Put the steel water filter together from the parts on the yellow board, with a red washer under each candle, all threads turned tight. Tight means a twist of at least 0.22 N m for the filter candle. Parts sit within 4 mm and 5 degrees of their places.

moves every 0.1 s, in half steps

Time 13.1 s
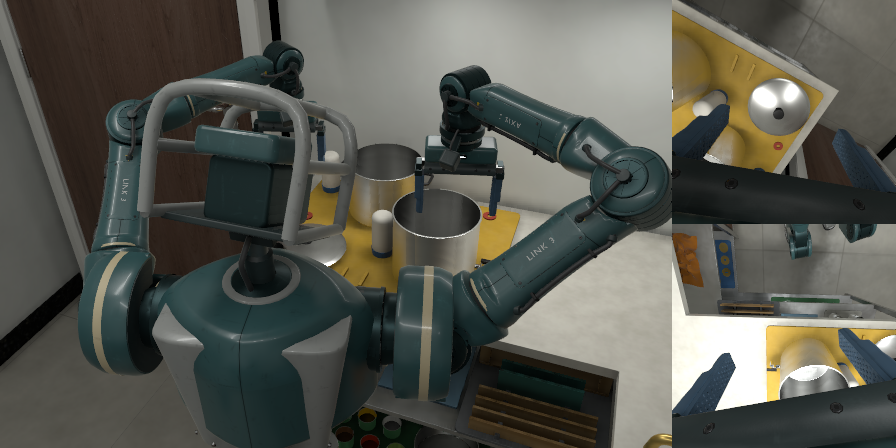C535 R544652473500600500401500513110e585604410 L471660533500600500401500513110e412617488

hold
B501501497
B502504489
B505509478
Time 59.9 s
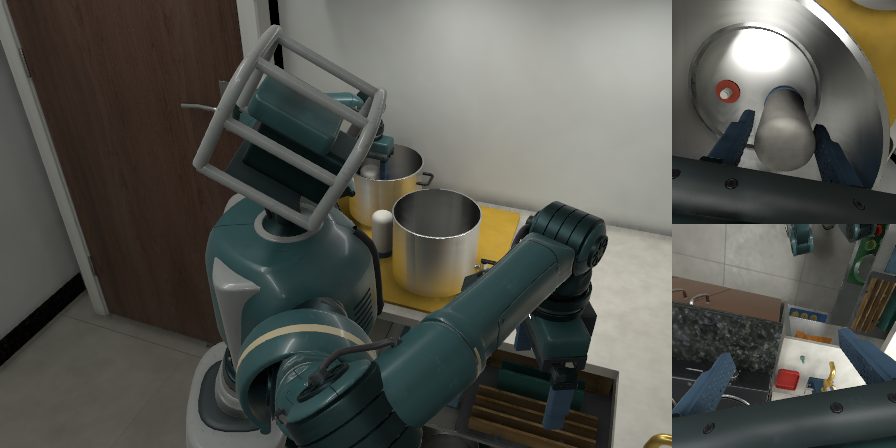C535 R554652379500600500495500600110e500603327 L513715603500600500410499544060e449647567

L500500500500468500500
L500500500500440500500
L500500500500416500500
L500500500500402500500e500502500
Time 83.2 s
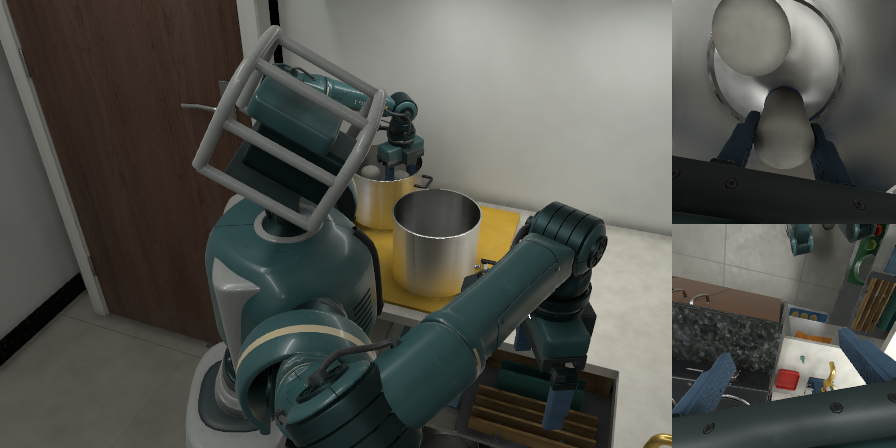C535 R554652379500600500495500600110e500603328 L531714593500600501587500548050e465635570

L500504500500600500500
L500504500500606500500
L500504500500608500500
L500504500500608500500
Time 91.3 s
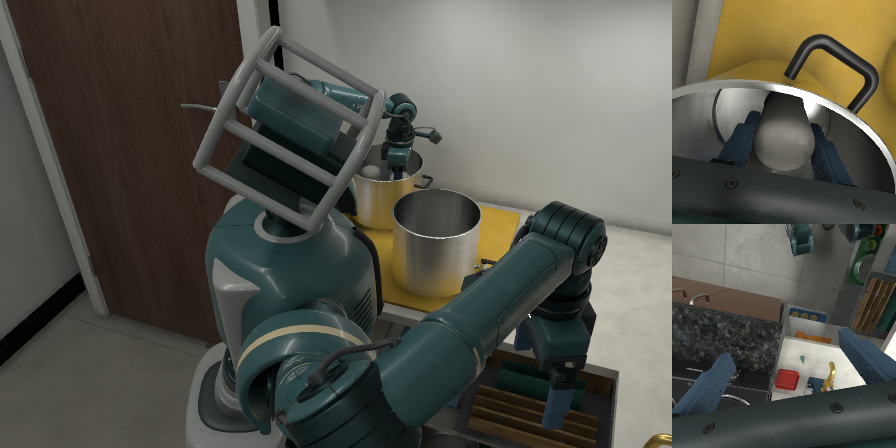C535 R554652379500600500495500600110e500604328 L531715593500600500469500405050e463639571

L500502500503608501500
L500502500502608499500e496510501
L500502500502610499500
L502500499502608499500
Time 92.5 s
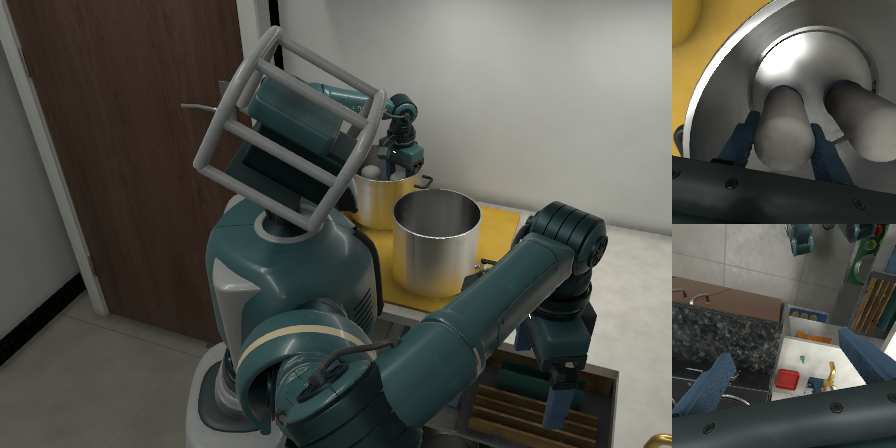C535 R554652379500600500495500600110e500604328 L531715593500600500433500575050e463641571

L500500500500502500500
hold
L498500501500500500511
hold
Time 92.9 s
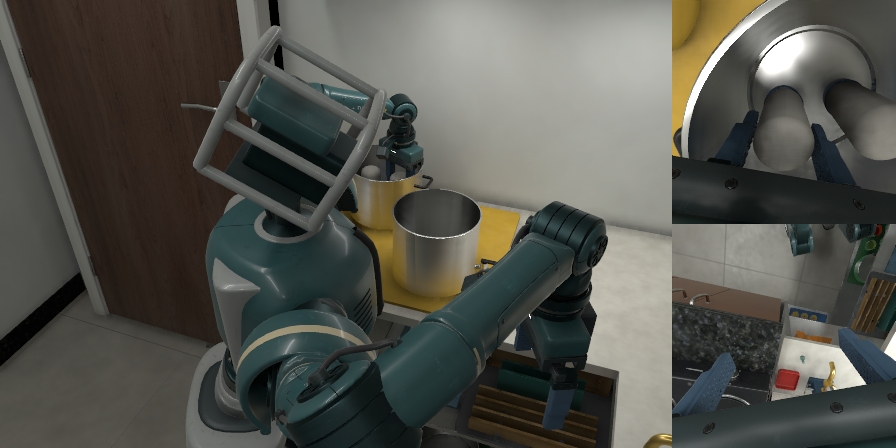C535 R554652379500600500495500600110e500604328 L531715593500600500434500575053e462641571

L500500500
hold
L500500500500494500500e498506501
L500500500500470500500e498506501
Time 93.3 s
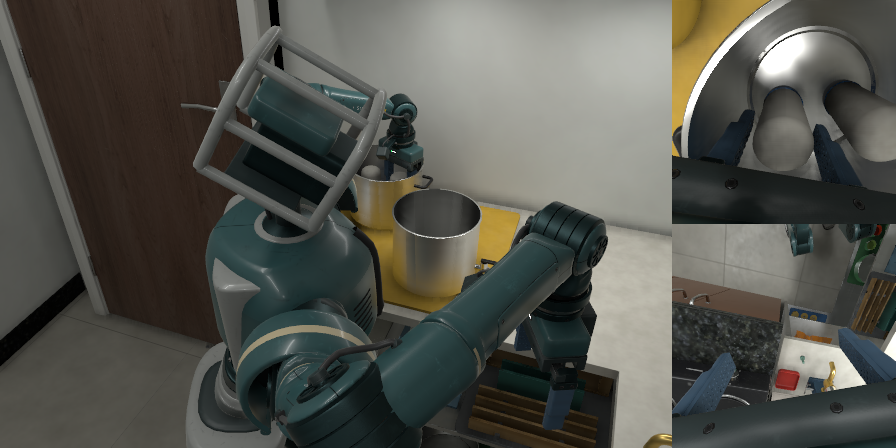C535 R554652379500600500495500600110e500604328 L531715593500600500431500572061e462641571

L500500500500440500500
L500500500500416500500
L500500500502402499500
L500500500502396499500
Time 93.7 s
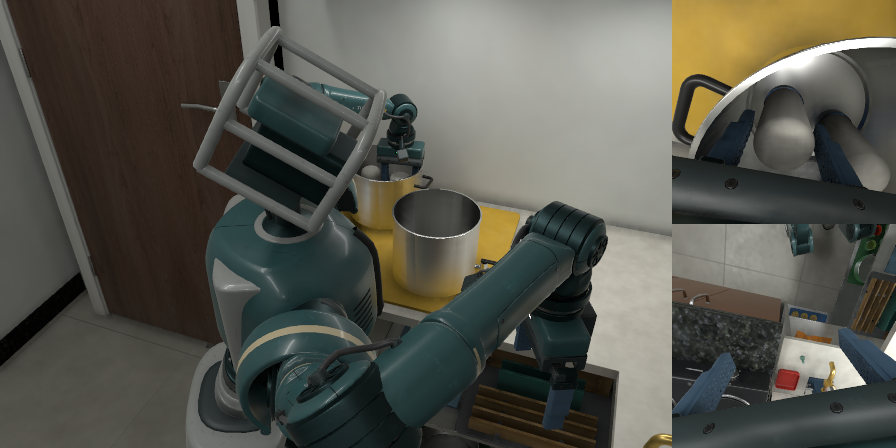C535 R554652379500600500495500600110e500604328 L531715593500600501401500517061e462640571

L500500500500394500500
L500500500499394498500e500500500
L500500500499394498500
L500500500500394500500
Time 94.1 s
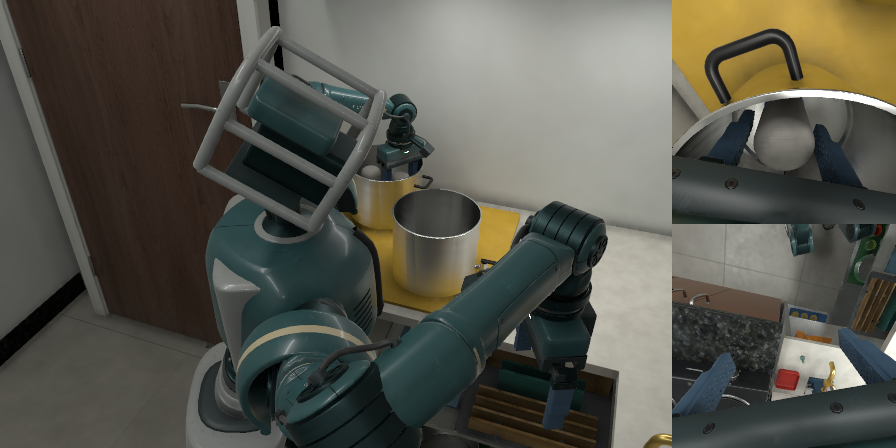C535 R554652379500600500495500600110e500604328 L531715593500600500413500450061e463640571

L500500500500394500500
L500500500500394500500
L500500500500394500500e500500500
L500500500500394500500
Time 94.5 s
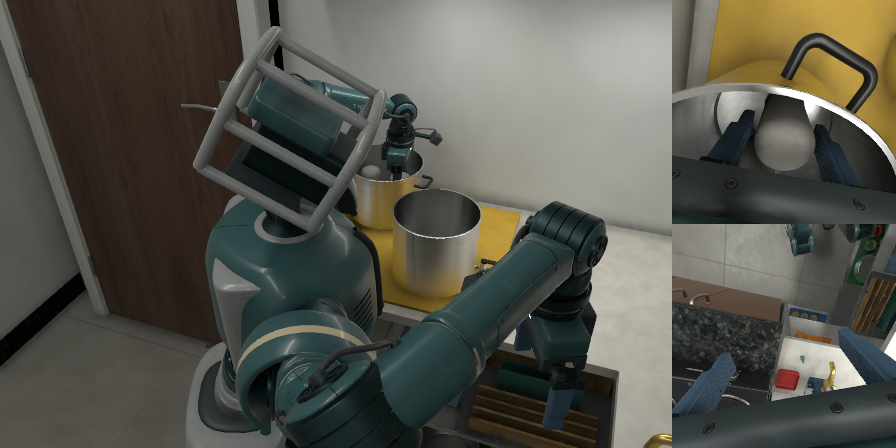C535 R554652379500600500495500600110e499604328 L531715593500600500484500401061e463639571

L500500500502394499500
L500500500502394499500
L500500500500394500500
L500500500499394498500
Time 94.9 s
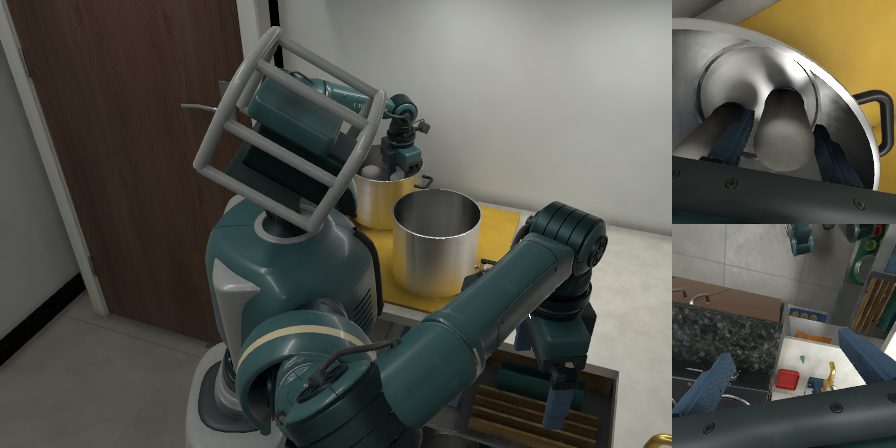C535 R554652379500600500495500600110e499604328 L531715593500600500558501419061e464637571

L500500500500394500500e500498500
L500500500500394500500
L500500500500396500500
L500500500500396500500
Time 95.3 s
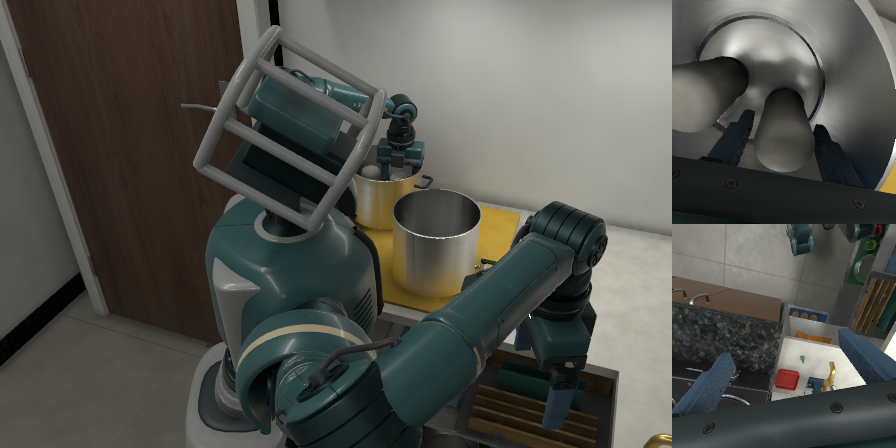C535 R554652379500600500495500600110e500604328 L531715593500600500599500484061e464636570

L500500500500394500500
L500500500500394500500e502496499
L500500500502398499500
L500500500502418499500
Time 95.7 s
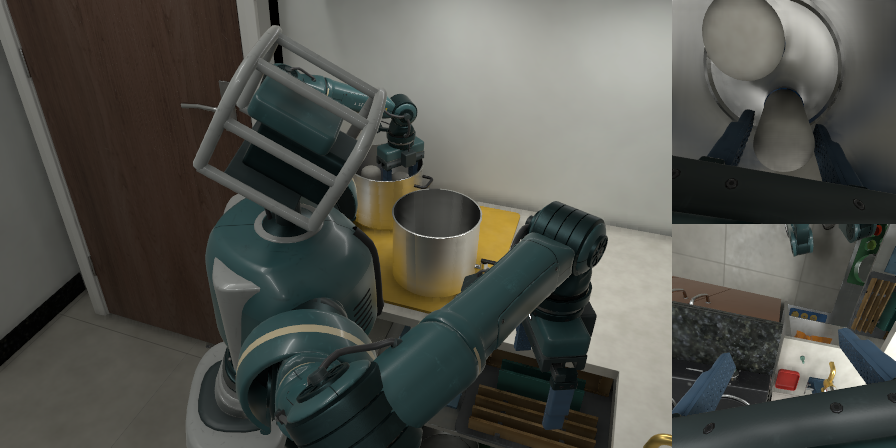C535 R554652379500600500495500600110e500604328 L531715593500600501583499556061e465635570

L500500500500440500500
L500500500498468501500
L500500500500490500500
hold
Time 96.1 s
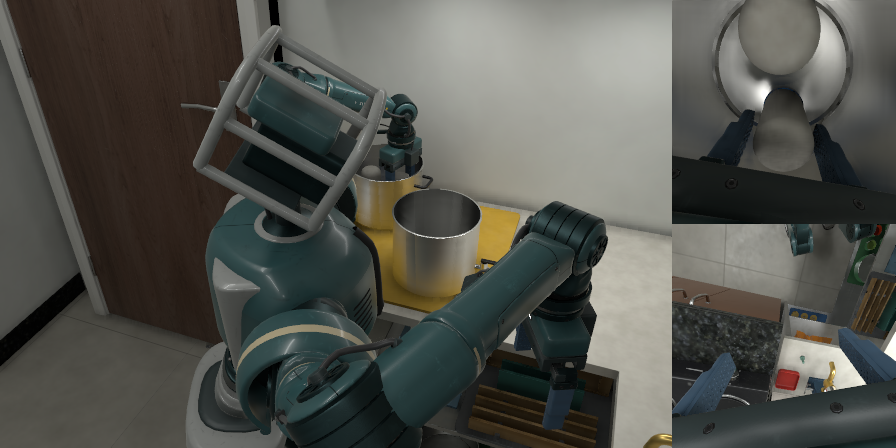C535 R554652379500600500495500600110e500604328 L531715593500600501570500572061e465634570

L500500500500500500478
hold
L500500500
hold
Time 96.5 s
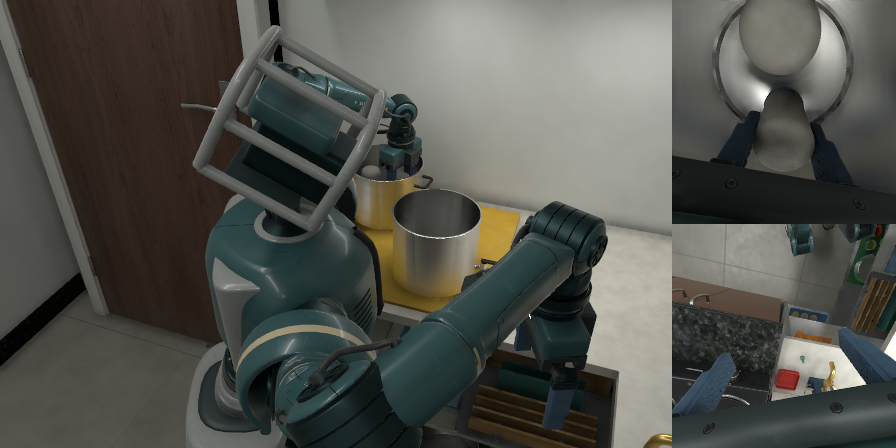C535 R554652379500600500495500600110e500604328 L531715593500600501569500572050e465634570

L500500500500504500500
L500502500500516500500
L500502500500534500500
L500502500500566500500
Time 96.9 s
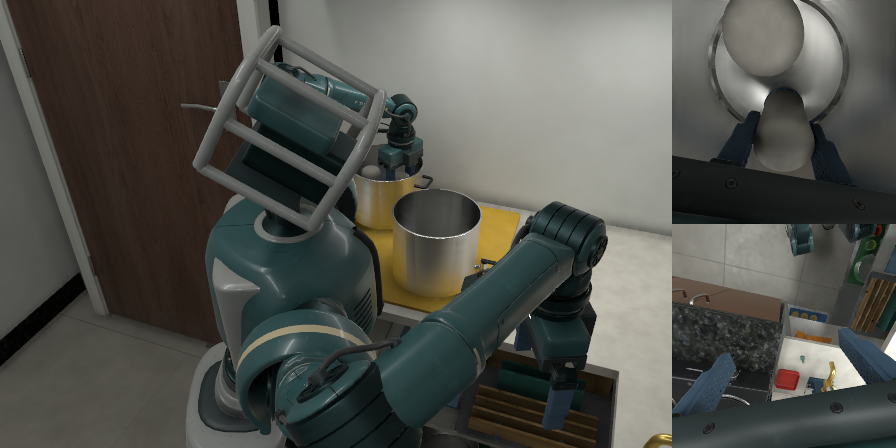C535 R554652379500600500495500600110e500604328 L531715593500600501578500563050e465634570

L500502500500594500500e494512502
L500502500500606500500
L500502500500608500500
L500502500500608500500
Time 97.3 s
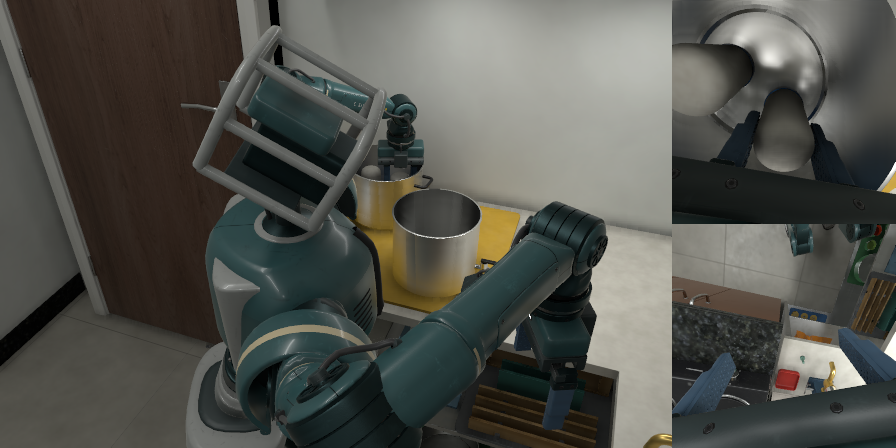C535 R554652379500600500495500600110e500604328 L531715593500600501600500494050e464636570

L500502500500608500500
L500502500501610502500
L498502501501610502500e494512502
L498502501501610502500
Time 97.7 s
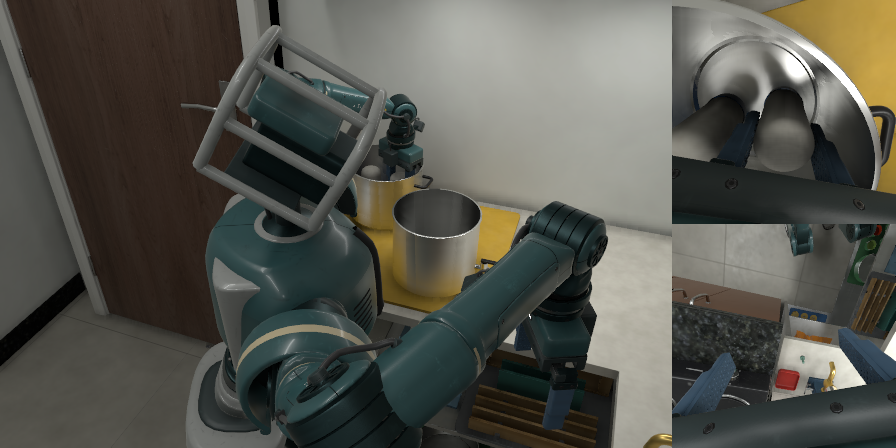C535 R554652379500600500495500600110e500603328 L531715593500600500557500418050e463637571

L498502501501608502500
L498502501501610502500
L498502501501608502500
L498502501501608502500
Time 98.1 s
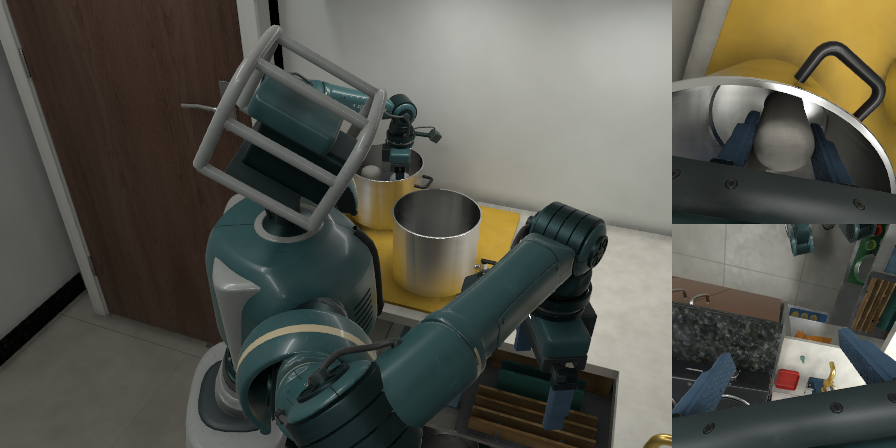C535 R554652379500600500495500600110e500603327 L531715593500600500479500402050e463638571

L498502501501610502500
L498502501503610501500e496510501
L498502501503608501500
L499502503503608501500
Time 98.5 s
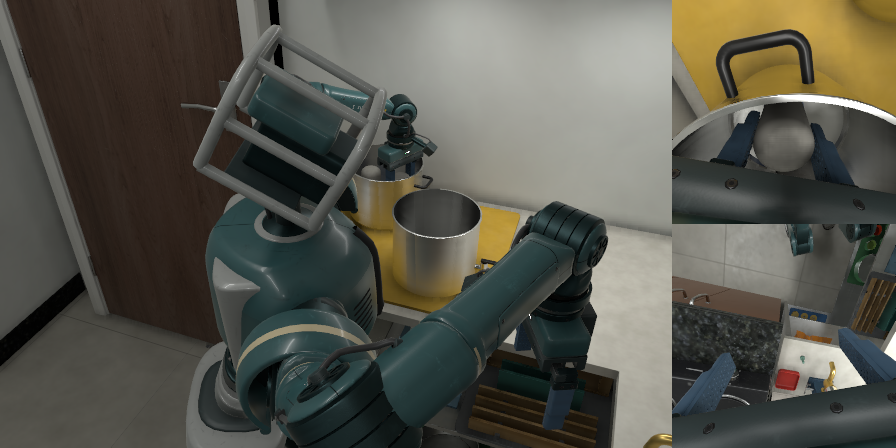C535 R554652379500600500495500600110e500603327 L531715593500600500415500448050e463640571

L499500503503608501500
L501500502502608499500
L501500502500610500500
L501500502500610500500
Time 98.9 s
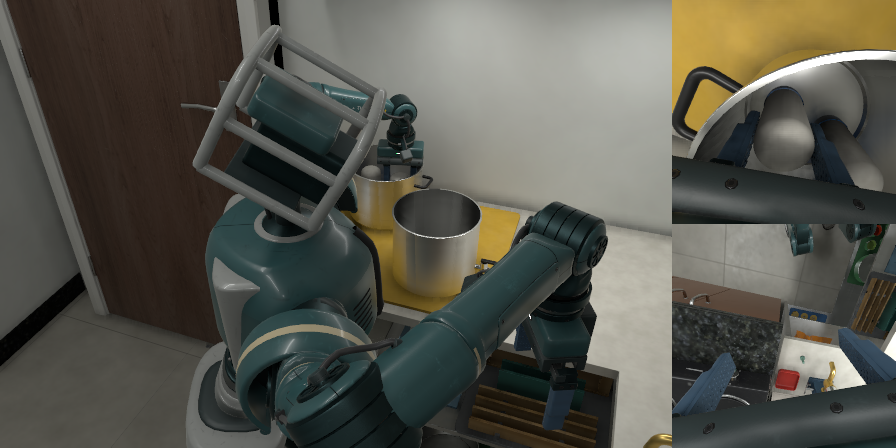C535 R554652379500600500495500600110e500603327 L531715593500600500403500526050e463640571

L501500502500606500500e498508501
L501500502500586500500
L501500502500562500500
L501500502500534500500
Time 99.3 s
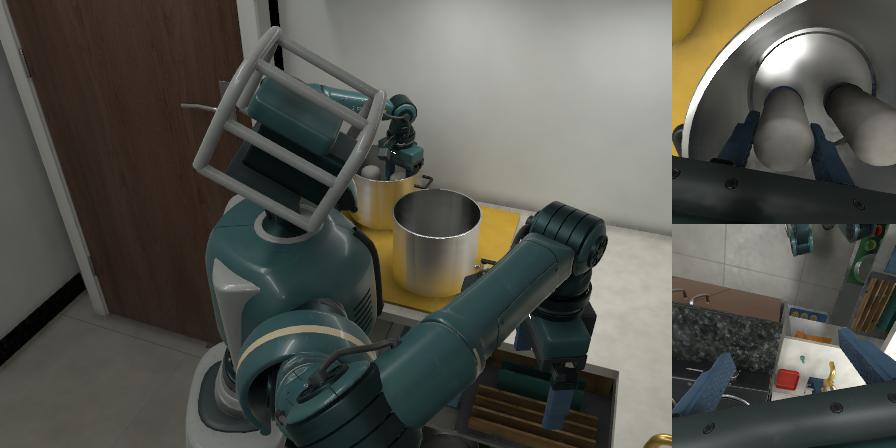C535 R554652379500600500495500600110e500604328 L531715593500600500433500574050e462641571

hold
hold
L501500502500500500510
hold
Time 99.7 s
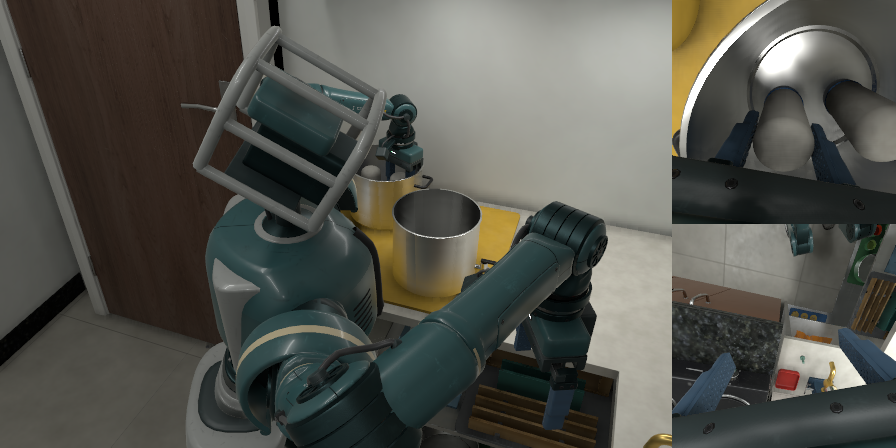C535 R554652379500600500495500600110e500604328 L531715593500600500434500575057e462641571

hold
hold
L499500498500494500500
L500500500500468500500
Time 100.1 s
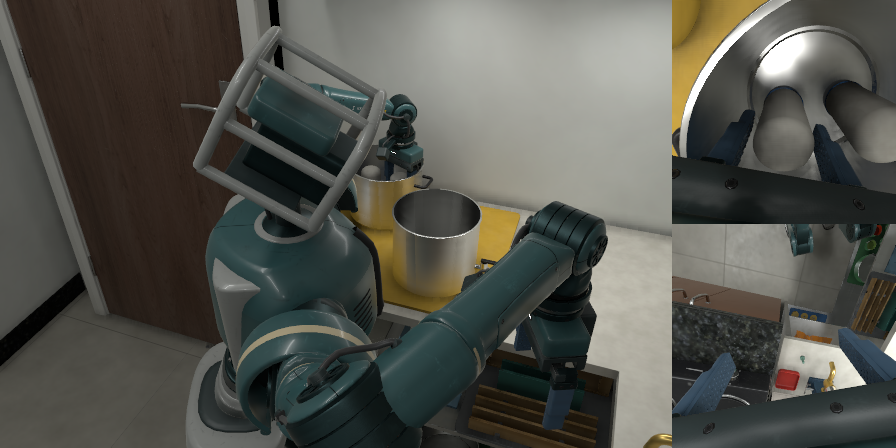C535 R554652379500600500495500600110e500604328 L531715593500600500431500572060e462641571

L500500500500440500500
L500500500500416500500
L500500500500400500500e500498500
L500500500502396499500
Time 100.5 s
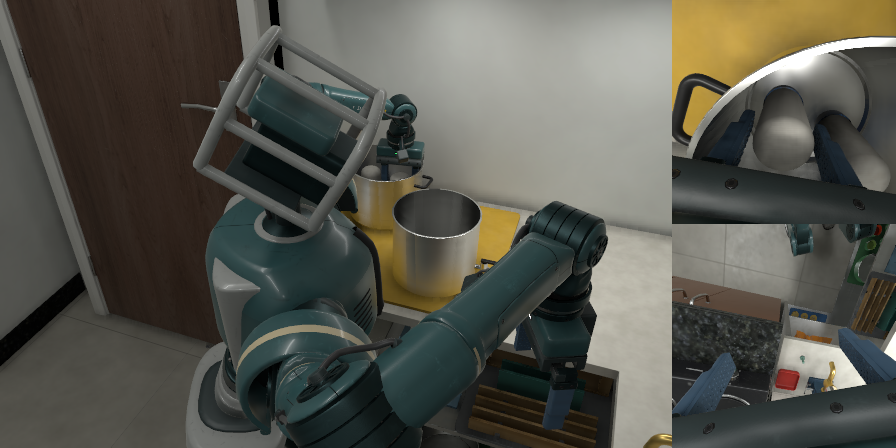C535 R554652379500600500495500600110e500604328 L531715593500600500401500516060e463640571

L502500499502396499500
L500500500500394500500
L500500500499394498500e500500500
L500500500499394498500
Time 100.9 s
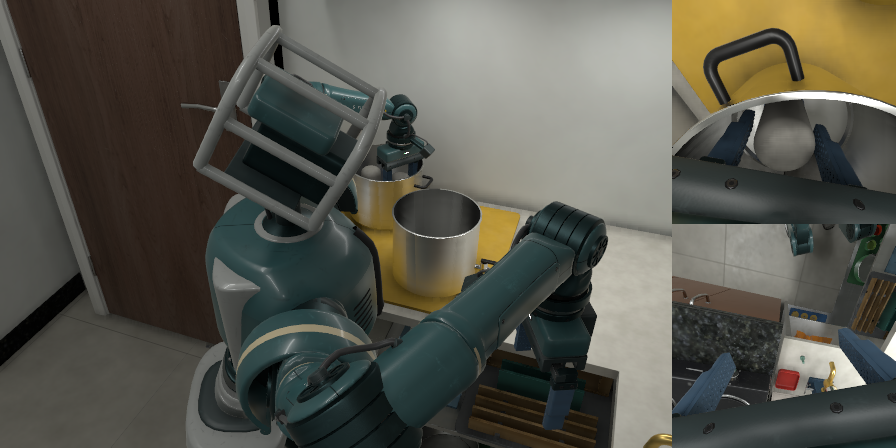C535 R554652379500600500495500600110e500603328 L531715593500600501419500442060e463640571

L500500500500394500500
L500500500500394500500
L500500500500394500500
L500500500500396500500e500500500
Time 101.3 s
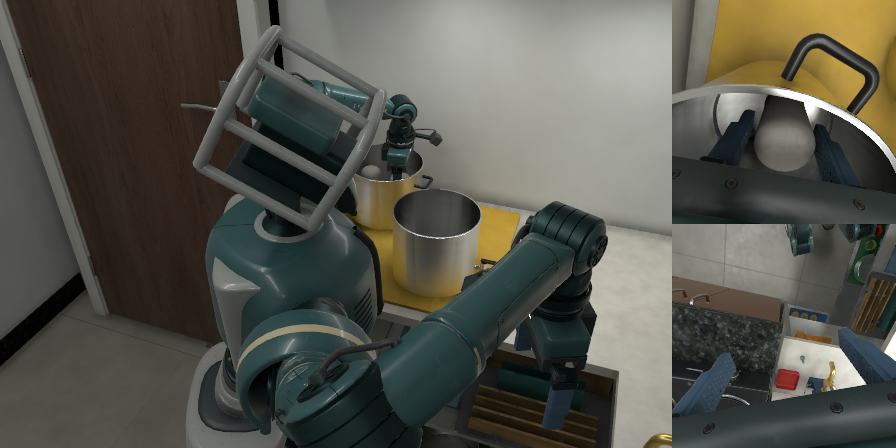C535 R554652379500600500495500600110e500603328 L531715593500600500484500401060e463638571

L500500500500394500500
L500500500502394499500
L500500500502394499500
L500500500500394500500
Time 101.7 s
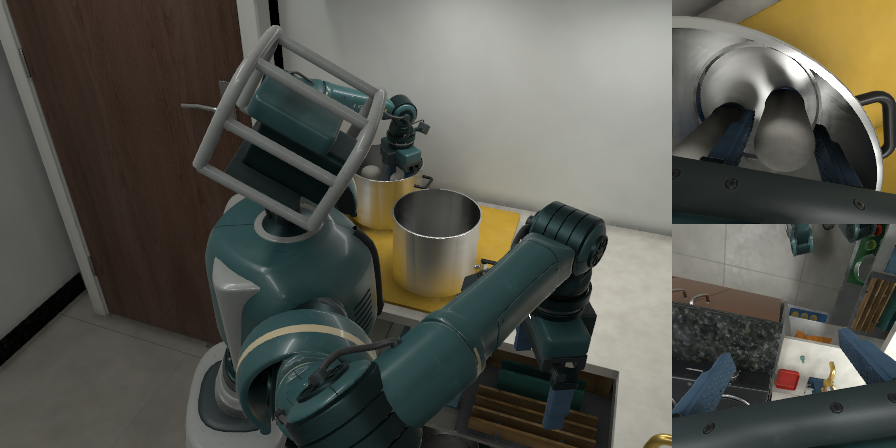C535 R554652379500600500495500600110e500603328 L531715593500600501558501419060e464638571

L500500500499396498500
L500500500500394500500e497498499
L500500500500394500500
L500500500500394500500
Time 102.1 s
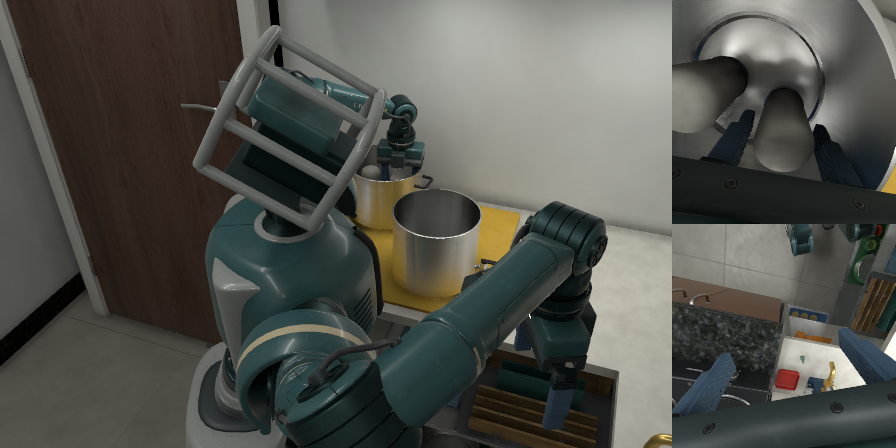C535 R554652379500600500495500600110e500603328 L531715593500600501599500484060e464637571

L498500501500394500500
L500500500500396500500
L502500499500398500500
L500500500500416500500
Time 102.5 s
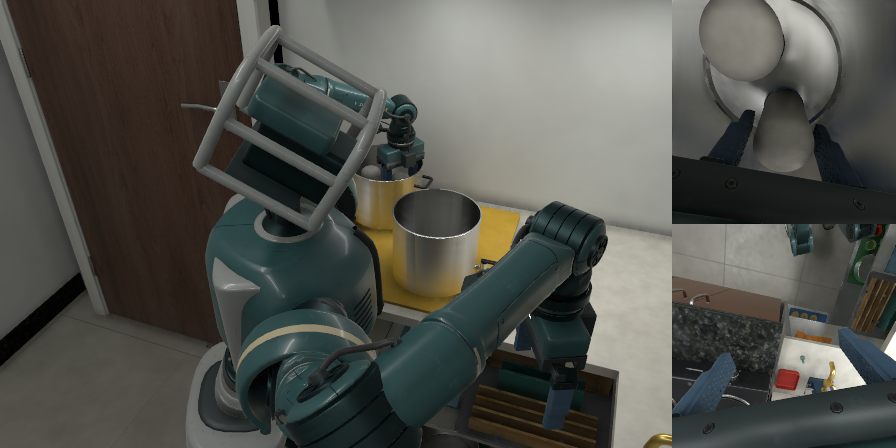C535 R554652379500600500495500600110e500603328 L531715593500600500587500549060e465635570

L500500500500438500500e497500499
L500500500500466500500
hold
hold
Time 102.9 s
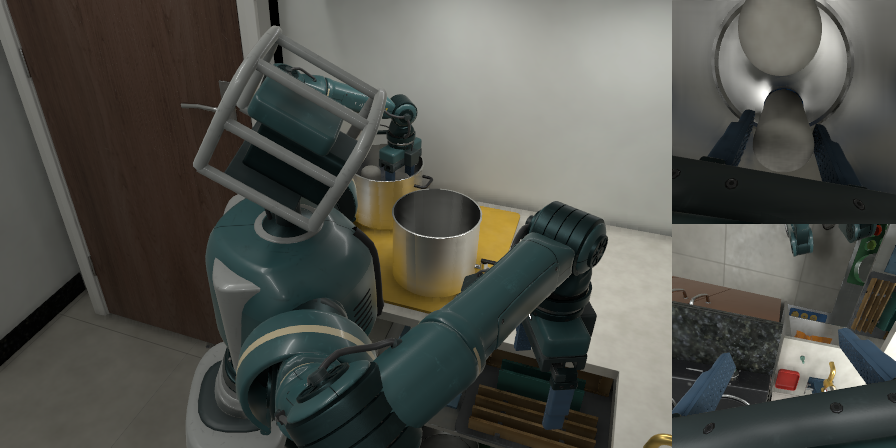C535 R554652379500600500495500600110e500604328 L531715593500600500569500572060e465635570

L500500500500502500478
hold
hold
hold
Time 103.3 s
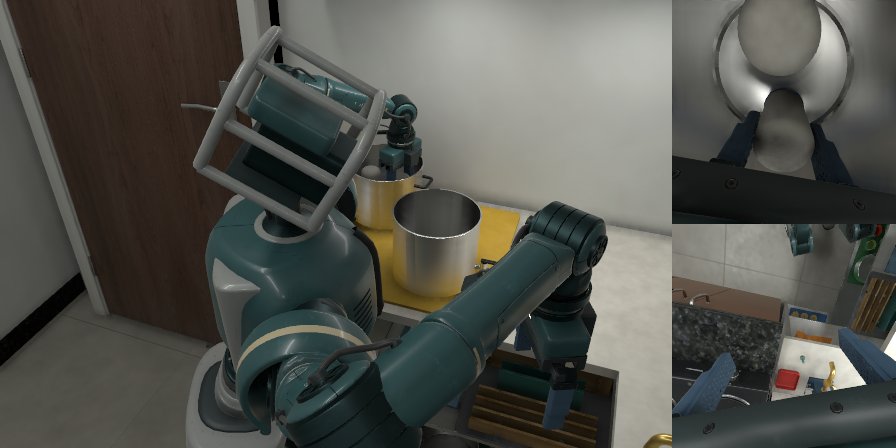C535 R554652379500600500495500600110e500604328 L531715593500600500570500572051e465635570

L500500500500502500500
L500506500500516500500
L500512500500534500500
L500512500500566500500
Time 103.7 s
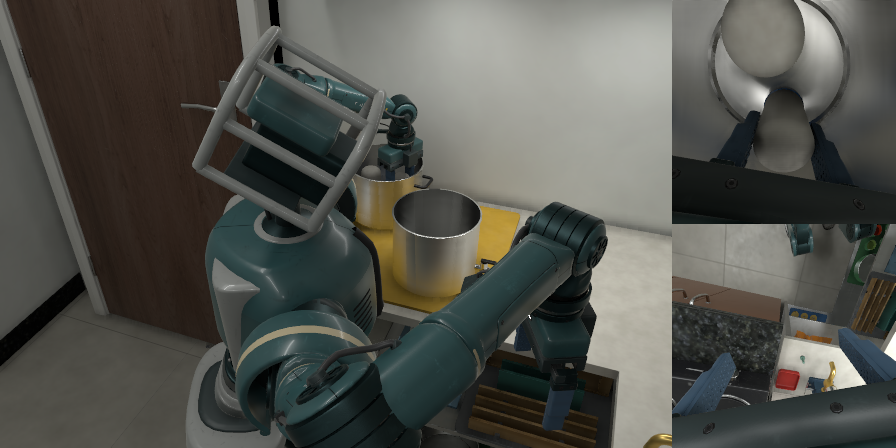C535 R554652379500600500495500600110e500604328 L531715593500600500581500558051e465635570

L500512500500594500500
L500512500500606500500
L500512500500610500500
L500512500500612500500
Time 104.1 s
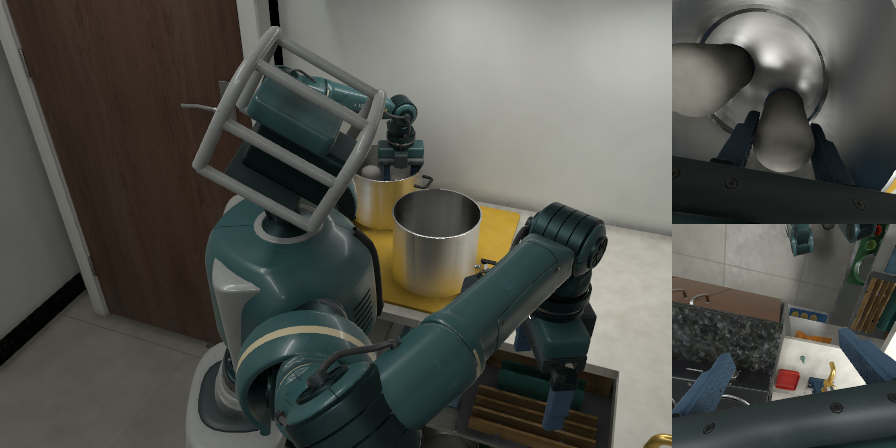C535 R554652379500600500495500600110e500604328 L531715593500600501599500484051e465636570

L499512498500610500500e497514503
L499512498500610500500
L499512498500612500500
L497512499500610500500
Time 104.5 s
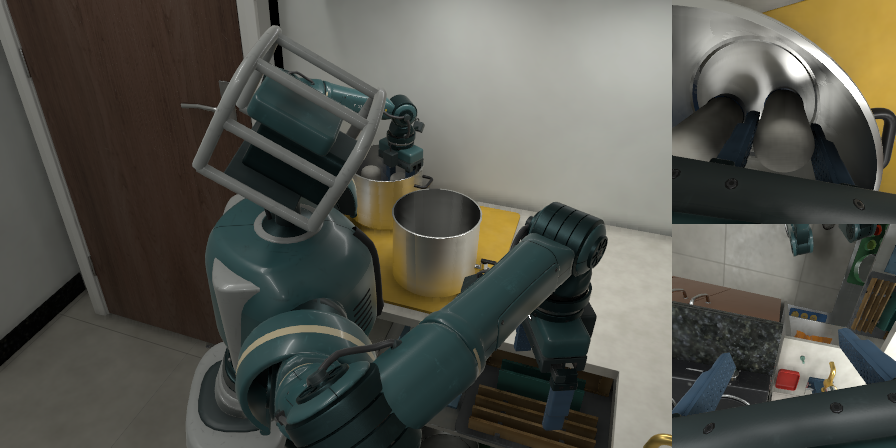C535 R554652379500600500495500600110e500604328 L532715593500600500557500418051e464638571

L498512501501610502500
L498512501501610502500
L498512501501610502500
L498512501501612502500e496510501
